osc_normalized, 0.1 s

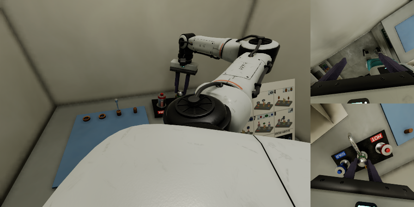R 65 -742 996, 0 0 -100, 96 -27 0, 36. L 316 199 1378, 0 0 -100, 0 -100 0, 128. Base. Head -79 37. Camera 86 -85 1391, 15 -79 -60, -98 -18 0

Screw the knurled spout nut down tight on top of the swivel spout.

[0.000, 0.000, 0.000, -0.009, 0.000, -0.332, 0.59, 0.000, 0.000, 0.000, 0.000, 0.000, 0.000, -1.00, 0.000, 0.000, 0.000, 0.000, 0.000]
